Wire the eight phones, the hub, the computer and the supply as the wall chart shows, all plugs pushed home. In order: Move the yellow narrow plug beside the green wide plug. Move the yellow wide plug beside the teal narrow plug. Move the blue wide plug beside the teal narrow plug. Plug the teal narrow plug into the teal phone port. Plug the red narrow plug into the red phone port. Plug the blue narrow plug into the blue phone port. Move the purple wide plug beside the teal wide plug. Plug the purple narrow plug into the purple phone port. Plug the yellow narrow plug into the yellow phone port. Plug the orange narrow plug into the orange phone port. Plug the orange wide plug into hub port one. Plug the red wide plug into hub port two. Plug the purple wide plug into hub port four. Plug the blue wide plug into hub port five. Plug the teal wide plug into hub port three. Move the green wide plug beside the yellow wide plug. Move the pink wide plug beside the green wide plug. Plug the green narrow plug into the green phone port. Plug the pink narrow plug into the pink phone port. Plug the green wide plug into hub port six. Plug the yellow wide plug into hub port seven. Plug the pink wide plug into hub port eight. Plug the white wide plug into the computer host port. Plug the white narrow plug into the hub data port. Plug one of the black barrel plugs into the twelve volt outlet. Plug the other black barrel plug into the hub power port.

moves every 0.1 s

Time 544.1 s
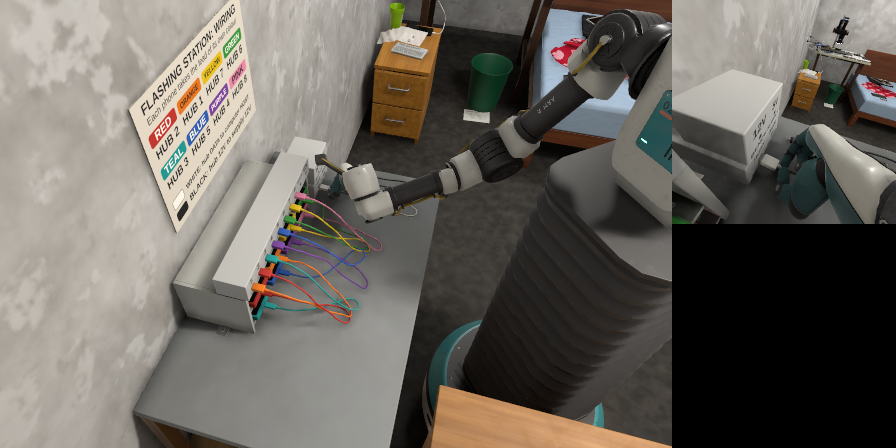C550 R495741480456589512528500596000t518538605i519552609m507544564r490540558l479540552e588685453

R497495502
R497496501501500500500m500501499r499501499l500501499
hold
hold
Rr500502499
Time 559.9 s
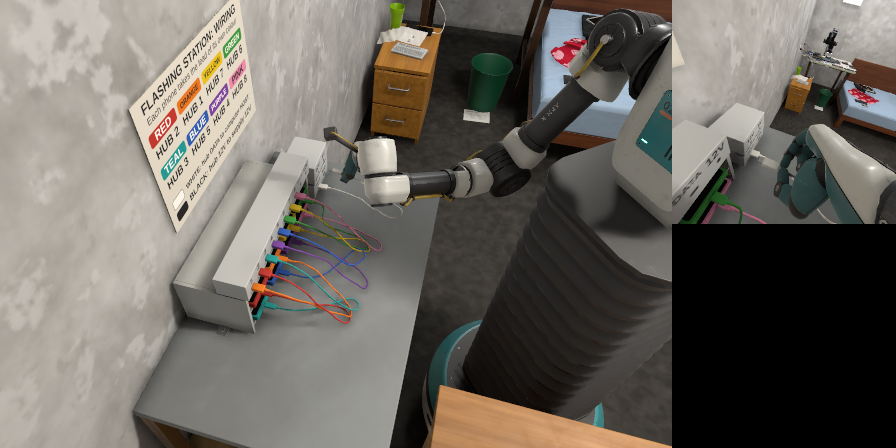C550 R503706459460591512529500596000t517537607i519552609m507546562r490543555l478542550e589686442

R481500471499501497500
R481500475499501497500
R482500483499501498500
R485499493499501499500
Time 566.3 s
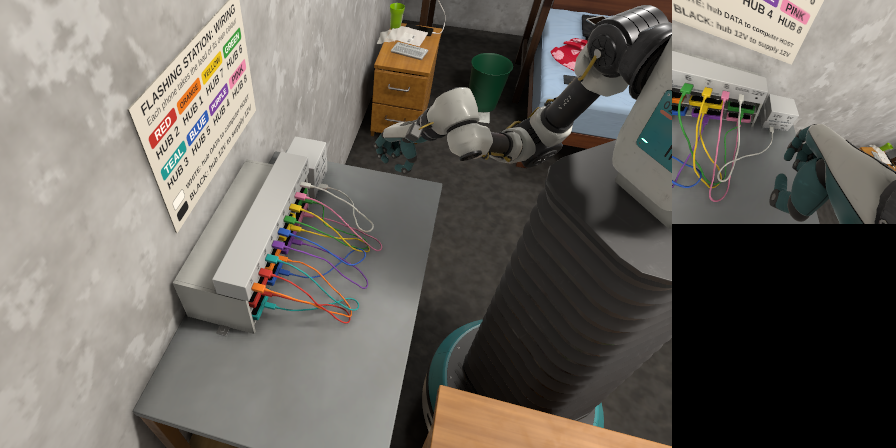C550 R529694453488599488430500571011t518529606i518565608m507544574r490540566l479539559e615689470

hold
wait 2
R500499499
R499499498
hold
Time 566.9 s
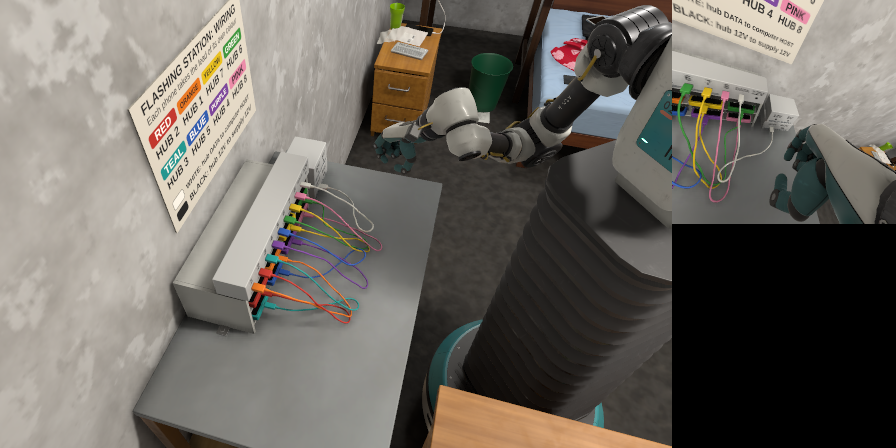C550 R529694453488599488430500572011t518529606i518565608m507544574r490540566l479539559e614689470

hold
hold
B499499500
B497497500
B494494500
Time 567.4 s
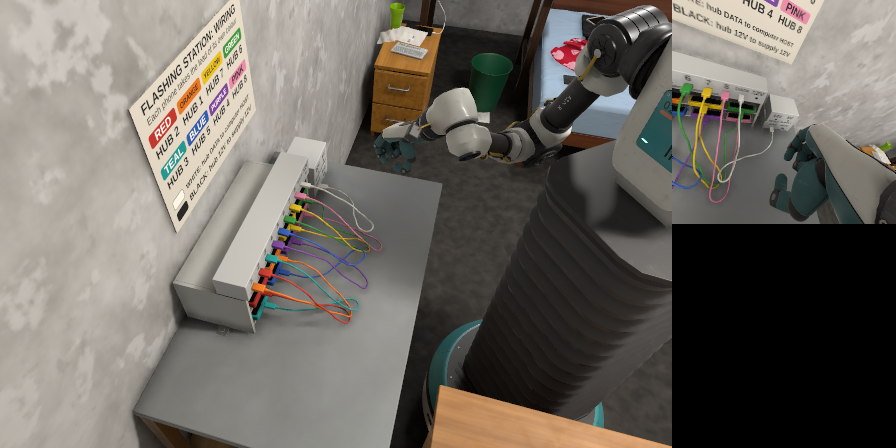C550 R529694453488599488430500572011t518529606i518565608m507544574r490540566l479539559e614689470

B491490500
B488487499
B486484499
B483481500
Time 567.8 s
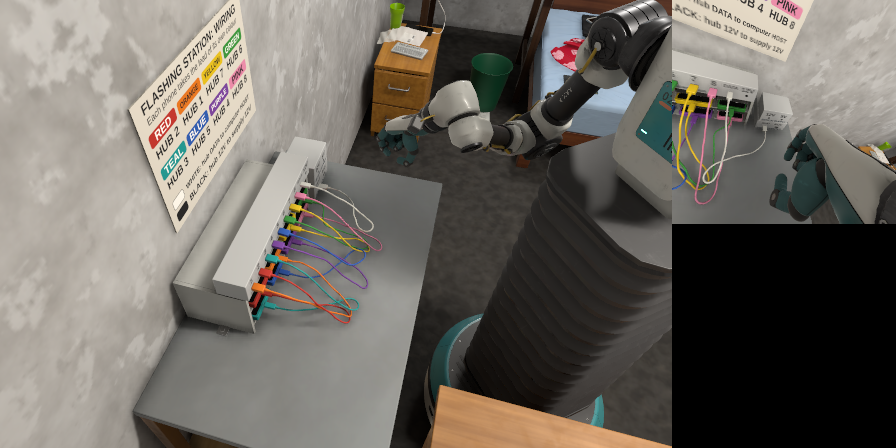C550 R532694461488599488430500572011t518529606i518565608m507544574r490540566l479539559e617689478

B480478500
B478475500
B476473499
B475472499
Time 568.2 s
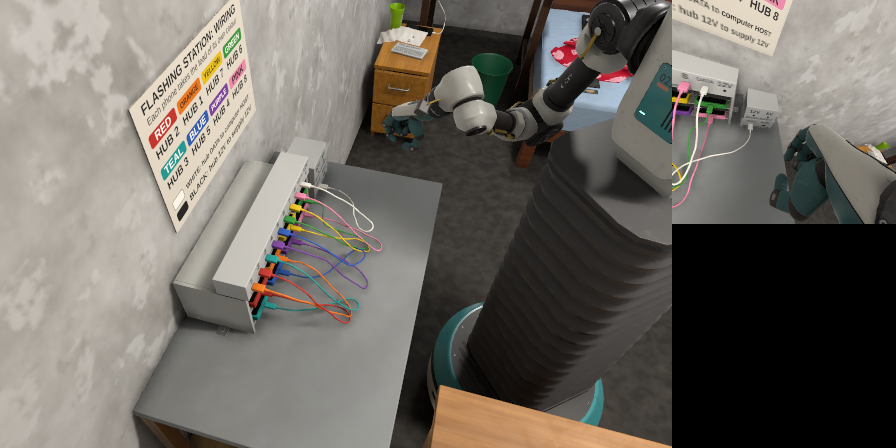C550 R536694474488599488430500572011t518529606i518565608m507544574r490540566l479539559e622689491

B473469499
B471468500
B470468500
B470467499
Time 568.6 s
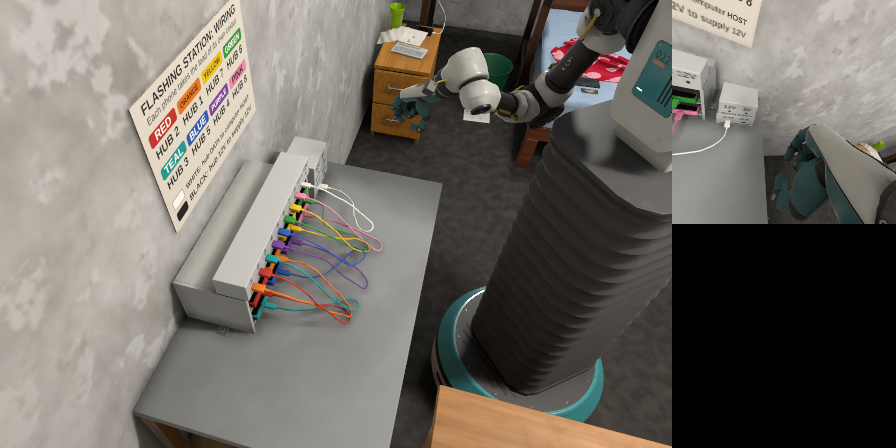C550 R541694489488599488430500572011t518529606i518565608m507544574r490540566l479539559e628689508

B470466499
B469465499
R500499500 B470466500
B470467500
